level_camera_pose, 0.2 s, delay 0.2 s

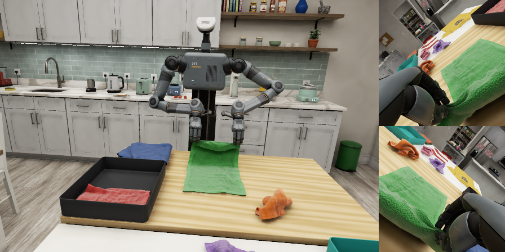R 60 465 1308, -1 99 -10, -7 -10 -99, 3, tips 17 41 121, 25 61 124, 6 60 124, -13 57 121. L 282 463 1284, 0 99 -12, 7 12 99, 0, tips 16 -41 122, 24 -57 125, 6 -59 126, -13 -50 121. Base. Camera 1388, 1 28 96, 100 -3 0
R515616577499599490493490401003t500500500i500500500m500500500r500500500 L570616571500599488507512599000t500500500i500500500m500500500r500500500 B500500500

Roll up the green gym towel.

R516627589499600497493497400000t502510496i499491497m500496499r500499500 L571626582501600494507506600000t505472486i498521490m500512494
